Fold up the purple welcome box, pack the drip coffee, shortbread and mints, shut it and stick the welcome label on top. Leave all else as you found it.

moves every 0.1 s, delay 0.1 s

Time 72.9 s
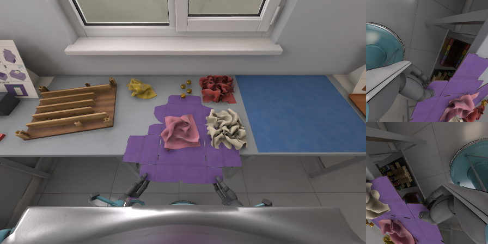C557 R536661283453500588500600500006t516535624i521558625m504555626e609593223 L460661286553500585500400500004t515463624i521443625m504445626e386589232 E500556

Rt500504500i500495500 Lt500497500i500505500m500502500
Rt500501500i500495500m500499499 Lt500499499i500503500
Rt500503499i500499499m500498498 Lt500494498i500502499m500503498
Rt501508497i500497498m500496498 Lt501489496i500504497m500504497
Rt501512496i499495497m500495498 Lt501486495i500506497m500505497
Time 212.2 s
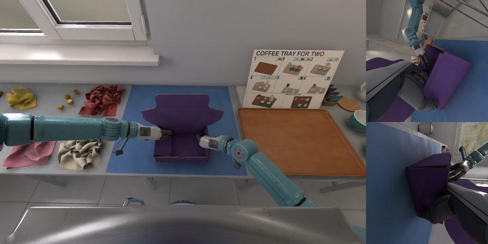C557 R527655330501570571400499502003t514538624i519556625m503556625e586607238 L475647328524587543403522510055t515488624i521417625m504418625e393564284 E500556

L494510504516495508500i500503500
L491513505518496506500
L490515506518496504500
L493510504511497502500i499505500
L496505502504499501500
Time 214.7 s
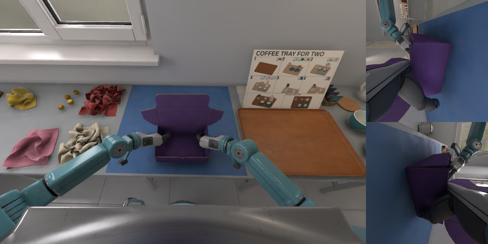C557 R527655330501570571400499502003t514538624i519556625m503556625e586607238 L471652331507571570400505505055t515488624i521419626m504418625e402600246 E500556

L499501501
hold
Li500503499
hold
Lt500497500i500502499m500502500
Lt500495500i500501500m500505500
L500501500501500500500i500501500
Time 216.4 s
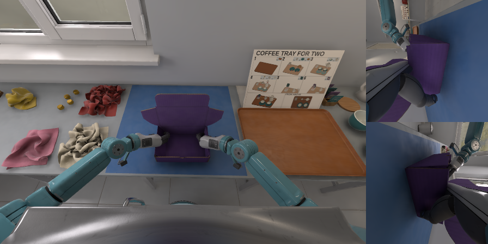C557 R527655330501570571400499502003t514538624i519556625m503556625e586607238 L471652331510569571400507506043t515477624i521416626m504422625e402601245 E500556

L499506500t500497500
L499507500t500497500
L499509500t500497500
L499511500t500497500
Lt500497500
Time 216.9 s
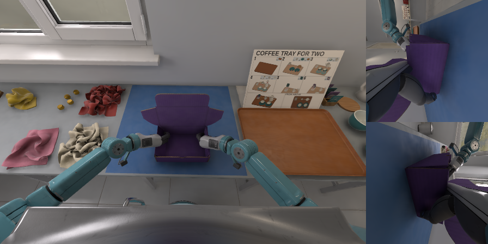C557 R527655330501570571400499502003t514538624i519556625m503556625e586607238 L471653331510570571401508506039t515472624i521415626m504421625e402601245 E500556

L498511500t500497500
Lt500497500
hold
Lt499498500
L499510500t499497500
L500510500503500503500
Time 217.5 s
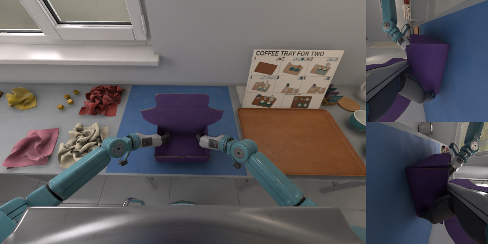C557 R527655330501570571400499502003t514538624i519556625m503556625e586607238 L471653331510571570401508506034t515467624i521415626m504421625e403601246 E500556

L500510500503498505500t500497500
L501510500503496506500t500497500
L501510500503495506500t500497500
Lt500497500
Lt500497500
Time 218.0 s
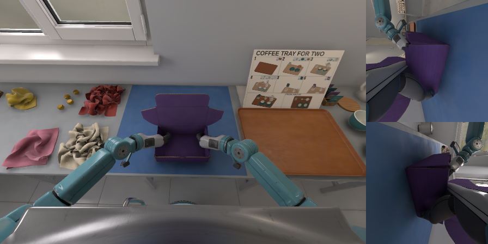C557 R527655330501570571400499502003t514538624i519556625m503556625e586607238 L471654331501571570400502500030t515463624i521415626m504421625e408604242 E500556

Lt500497500
Lt500497500
Lt500496498i500504500m500502500
Lt502483492i500513499m501507498
Lt504472485i500521497m501512497
L501509500502498503500t504470484i499522497m501512497
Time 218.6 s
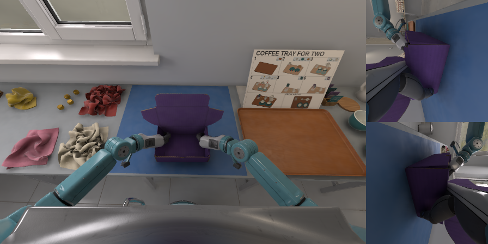C557 R527655330501570571400499502003t514538624i519556625m503556625e586607238 L471654331501571570400501500024t515459624i521418625m504423625e408604242 E500556

L501509500503496505500t504470484m500511498
L502509500503496505500i499517497
L503509500503497505500t505470485i500515496m500508498
L504508500503499503500
Li500510497
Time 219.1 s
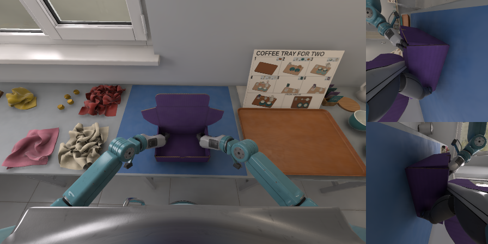C557 R527655330501570571400499502003t514538624i519556625m503556625e587607238 L470655331489571570401493492007t514454622i521431624m505431624e415608238 E500556

hold
hold
L503503500503506495500
L502498500503511491500
L501497500503511490500
L500498500503510490500t504471484i499508498m500503499
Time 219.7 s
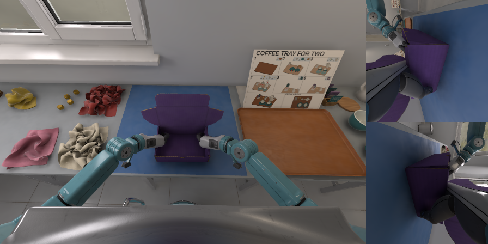C557 R527655330501570571400499502003t514538624i519556625m503556625e586607237 L470654331499571570400500499007t516455623i521433624m505433623e407604242 E500556

L500499500503508493500
Lt501470482i499507498
L501502499
L502504499t500466483i500511497m500506499
L501507499
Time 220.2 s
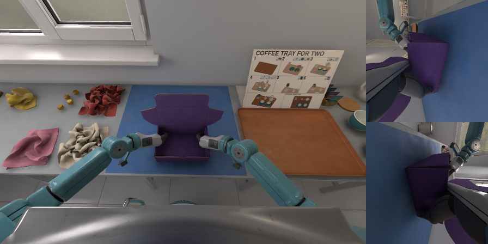C557 R527655330501570571400499502003t514538624i519556625m503556625e586607238 L470653331506572570400506502007t517455623i521433624m505433623e403601245 E500556

L501509499i500510497
Lt503466482i499510497m500506498
hold
hold
L502510499504504502500
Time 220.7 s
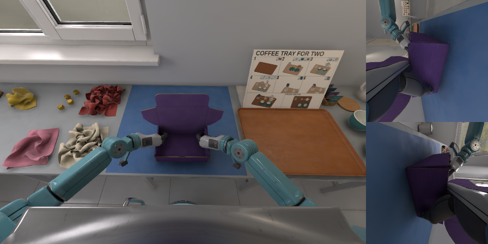C557 R527655331501570571400499502003t514538624i519556625m503556625e586607238 L470653332507572569400507502006t516455624i521435624m505434624e403601245 E500556

L503510499505501504500
L504510499505501504500
L505510499504502503500
hold
hold
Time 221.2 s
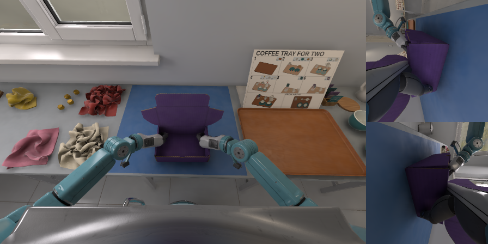C557 R527655330501570571400499502003t514538624i519556625m503556625e587607238 L470654331499572570400500498003t516453624i520435624m504434623e408604242 E500556

L504510500503502500500
hold
hold
L505505500503503500500t503471485i500508498m500505499
L505501500503504499500t502477489i500504499m500503499
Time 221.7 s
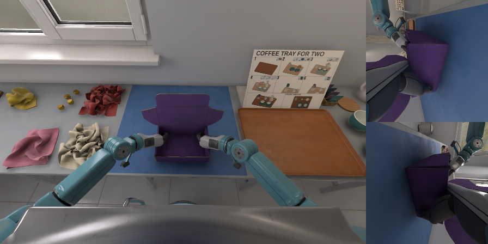C557 R527655330501570571400499502003t514538624i519556625m503556625e587607238 L470654331499572570400501498003t516453624i520435624m504434623e408604242 E500556

L505499500504507495500t502481492i500501500m500502500
L504499500504508493500t501483493i500499500m500501500
L503500500503506495500t500484493i500497500m500499500
L502501500502504497500t499484493i500497500m500499500
L503503499t498485494m500499500
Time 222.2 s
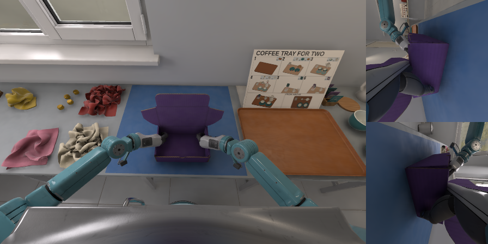C557 R527655330501570571400499502003t514538624i519556625m503556625e586607238 L470653331508571570400506505009t517456625i521431624m504432624e402600246 E500556

L503505499t498486495
L503508499t498487495
L502510500
L502511500t499487495i500499500
hold
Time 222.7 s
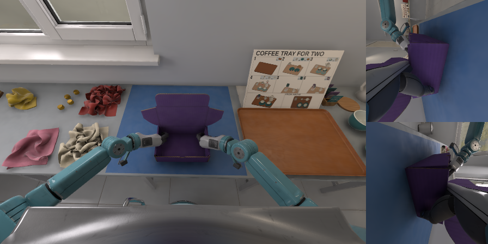C556 R527655331501570571400499502003t514538624i519556625m503556625e586607238 L470653332508571570400507504012t516457625i521430624m504431624e402600247 E500556

hold
hold
L502510499504502501500
L503511499504501502500
L503511499503501502500t500488496
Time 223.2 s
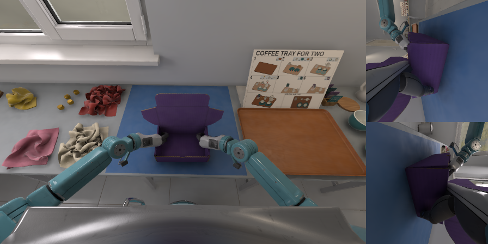C557 R527655331501570571400499502003t514538624i519556625m503556625e586607238 L470654332506571570400506502011t516456625i521429624m504431624e403601246 E500556

L503511499503501502500
hold
hold
L503510500
hold
hold
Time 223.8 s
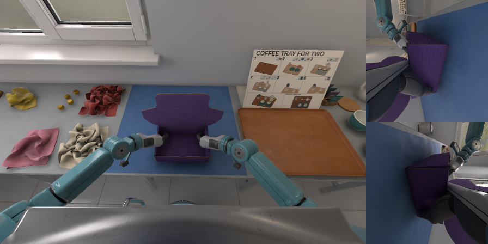C557 R527655330501570571400499502003t514538624i519556625m503556625e586607238 L470654331504572570400504501011t515456625i521429624m504432624e405602244 E500556

L503510500503501501500t502484494i500503500m500502500
Lt502482493i500504500
L503510500504501501500m500503499
hold
L504510500503501501500
hold
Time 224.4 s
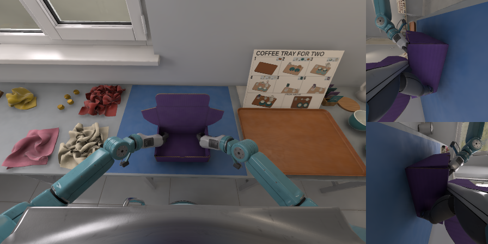C557 R527655330501570571400499502003t514538624i519556625m503556625e586607238 L470654331502571570400503500008t515455625i521431624m504432624e406603243 E500556

hold
hold
Lt503478490i500505499m500504499
Lt503477490
Lt503476489i500506498
hold
hold
Lt504469484i500511497m500507497
Lt504467482i500512496m500508497
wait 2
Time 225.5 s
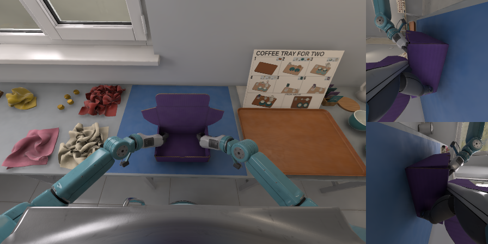C557 R527655330501570571400499502003t514538624i519556625m503556625e587607238 L470654332501572570400502500005t515454624i521435623m504434624e406603243 E500556

Li499509498
L504509499503502501500
hold
Lt505468482i500509497
hold
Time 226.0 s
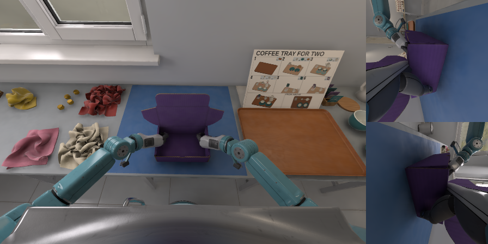C557 R527655330501570571400499502003t514538624i519556625m503556625e586607238 L470654331500572570400501499004t514454624i520435624m504435623e407603243 E500556

hold
L504510500t504474487i500505499m500503499
Lt503478490i500502499m500502499
Lt503482492i500499500m500501500
L504511500t503484493i500498500m501500500
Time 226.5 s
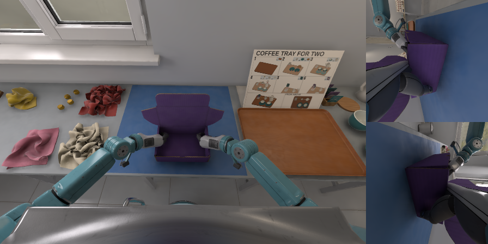C557 R527655330501570571400499502003t514538624i519556625m503556625e586607238 L470654332500572570400501500004t514454624i521435623m504434624e407603243 E500556

Lt502486494i500498500
Lt502487495i500497501
Lt502488496m500499500
Lt502488496i500498501
Lt502489496
L503514500i500499500
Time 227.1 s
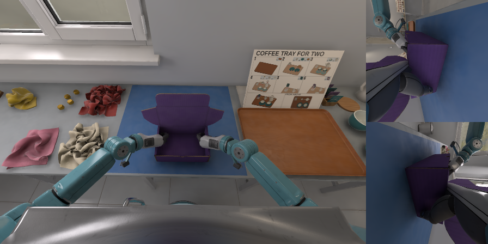C557 R527655330501570571400499502003t514538624i519556625m503556625e586607238 L470654332501572570400501500008t514455624i521430625m505433624e407603243 E500556

L503516500i500499500
L502516499
L502516499
hold
hold
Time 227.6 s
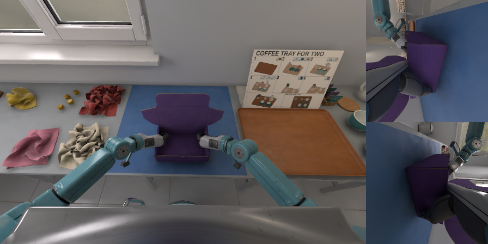C556 R527655331501570571400499502003t514538624i519556625m503556625e586607238 L470655332501572569400502500010t513456624i521430625m505433624e407603244 E500556

Lt503489496
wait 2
Li500499500
L502513499t503491497i500498500m500499500
L502508499504502500500t503489497i500499500
L501501499t503489496
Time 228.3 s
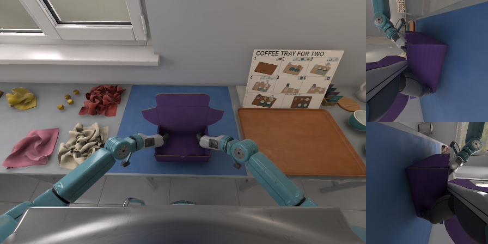C557 R527655330501570571400499502003t514538624i519556625m503556625e586607238 L471655332501572569400502500011t513456624i521428625m505432624e406603244 E500556

L501498500504502500500t503488496i500501500
L502498500
L502498499503502499500
L502498499t501489496
hold
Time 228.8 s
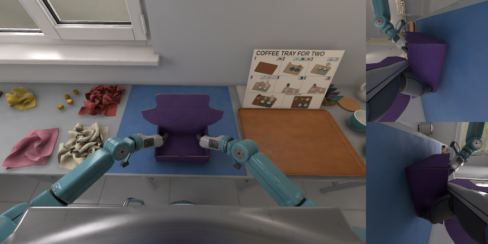C557 R527655330501570571400499502003t514538624i519556624m503556625e586607237 L470654331502571571400502501010t515456625i521429625m505432624e405603243 E500556

hold
Rt504527488i501484493m501491496
Rt501511497i500494498m501496499 Lt500497498i500499500m500498500
R500507500t500499500i499500500m500501500 Lt500514500i500496500m500494501
R500507500t500499500i498501500 Lt500525500i500494500m500492501
Rt500499500i499502500m500502500 Li500495501m500493501
Rt500499500i500503500m500502500 Lt499518500
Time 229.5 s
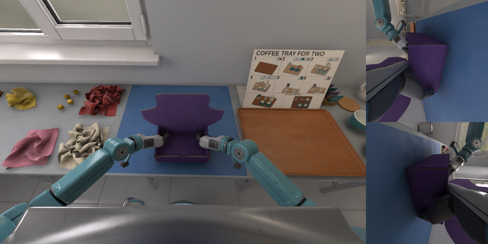C557 R527655330501570571400499502007t514535624i519557625m503557625e586607237 L471653331503570571400502502025t516466625i521426625m505427625e405603243 E500556

Rt501495499i500506500m500505500
Rt501489499i501511500m500510500
Rt501484499i501516500m501515500
Rt501485500i501515500m501515500
Ri501509500
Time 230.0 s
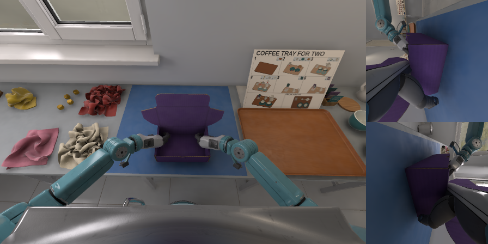C557 R527655330501571570400499502033t515522624i520571625m503570625e586607238 L471653331503570572400502502046t515484625i521423626m505423625e405602243 E500556

Rt500496501
hold
hold
R501504501 L501500500
R502495502502499499500 L503495499501500501500
R502484503503498499500 L503488499501499502500
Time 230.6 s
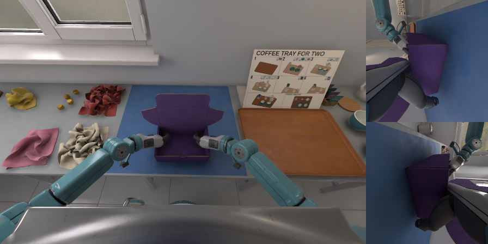C557 R527655330501571570400499502046t515516625i521577625m504578625e586607238 L471653331503570572400502502046t515484625i521423626m505423625e405602243 E500556

R502470503501498500500 L501476498499499501500
R502464499497499500500 L499466497496500500500
R503467495492499501500 L496467494491501499500e492494504
R504474492487499502500 L495474492487501498500
R506481492486499502500e506495511 L495482492486501499500
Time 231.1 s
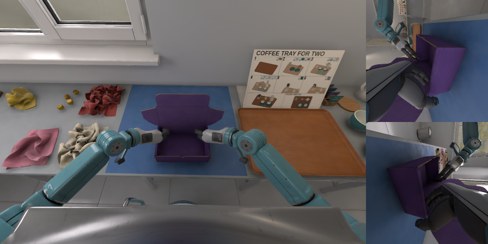C557 R528641329499574567400499499046t515516625i521577625m504578625e590605239 L471640329503574567400502502046t515484625i521423626m505423625e404602242 E500556

R504488492488499501500 L496487493488501499500
R502493495493499500500 L497493495492501499500
hold
R500500500499500500500
hold
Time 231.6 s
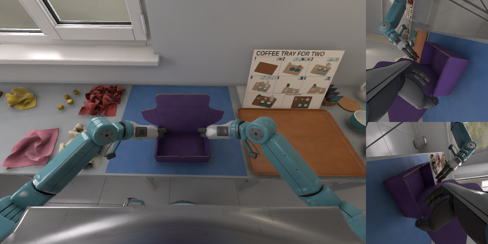C557 R530635325497584554400497498046t515516625i521577625m504578625e593603243 L469635325505584554400504503046t515484625i521423626m505423625e400599246 E500556

R500499500499500501500t500499500i501502501m500501500 L500499500499500500500t500501500i500499500m500499500
R503490495492499501500t500493500i501508501m500507500 L498490496492501500500t500507500i500493500m500493500
R508478489482499501500t500488500i500513500m500512500 L494479490483501500500t500508500i500492500m500492500
R512471483475502502500t500485500i500514500m500515500 L490473484475497499500
R515471478473507503500 L487473480472492497500
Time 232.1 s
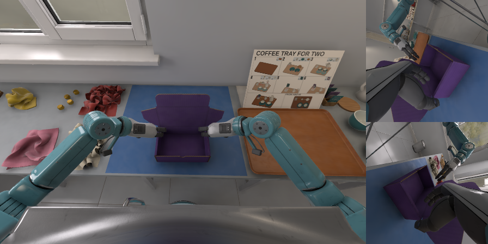C557 R531631323495591542400496498059t515510625i521584626m504584625e594601248 L468631322505590543400504503056t515489625i521417626m505417625e399597250 E500556

R514478478476516504500i500505500 L487479480475483496500
R512486481481525504500 L487487482481475496500
R510493485487530504500e499507476 L490493485487470496500
R508496489491532503500 L492496489492469497500e500508473
R505498493495529502500 L494498493495471498500
